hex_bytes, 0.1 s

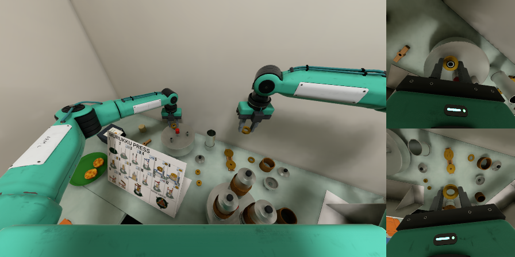R 220 392 363, 0 100 -1, 100 0 -2, 38. L -123 583 569, 0 100 0, 100 0 -1, 36. Base. Head 0 47. Camera 719, 0 73 68, 100 0 0

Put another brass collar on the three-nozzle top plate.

800800800800800800BED7FC80483F800800800C2D800800800800800
